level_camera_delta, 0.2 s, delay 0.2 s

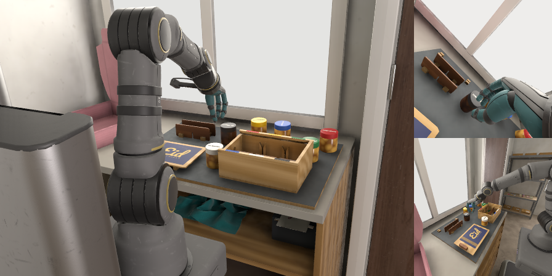R 8 387 1042, 3 100 6, 49 -6 87, 16, tips 13 25 105, 20 54 105, 5 54 105. Base. Camera 500, -2 40 92, 100 6 0

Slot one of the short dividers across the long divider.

R442525577494497503500t500500500i500500500m500500500 B500500500
